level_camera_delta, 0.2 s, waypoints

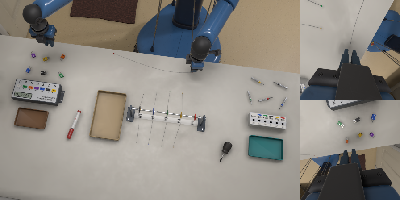R -426 1335 698, 0 100 0, -99 0 14, 13. L 218 1440 626, 0 100 1, 1 -1 100, 13. Camera 2278, 1 95 31, 100 -1 0

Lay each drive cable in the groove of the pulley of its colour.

R501500500499499501500 L500524501500500500500
